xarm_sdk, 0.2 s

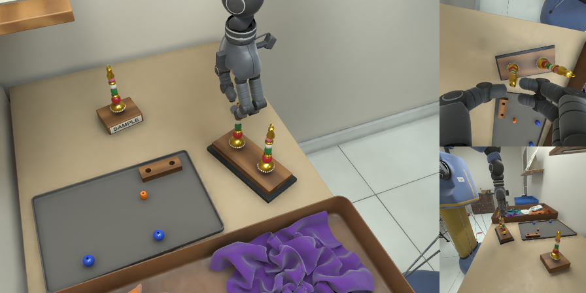R 676 -362 175, 1 0 -100, -34 94 0, 19, tips 0 -21 159, 15 20 160, -15 20 160. Base. Camera 807 324 820, -9 -66 -75, -99 13 1
arm.set_servo_cartesian([676.0, -361.9, 174.6, -179.7, 0.4, -159.9])
arm.set_gripper_position(104)
arm.move_thumb(0.0, -21.4, 158.8)
arm.move_index(15.2, 19.8, 159.7)
arm.move_middle(-15.2, 19.9, 159.8)
base.move(0.0, 0.0, 0.0)

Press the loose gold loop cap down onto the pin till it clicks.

arm.set_servo_cartesian([676.1, -362.9, 169.6, -179.8, 0.4, -159.9])
arm.set_gripper_position(103)
arm.move_thumb(0.0, -21.3, 159.2)
arm.move_index(15.2, 20.1, 159.7)
arm.move_middle(-15.2, 20.2, 159.7)
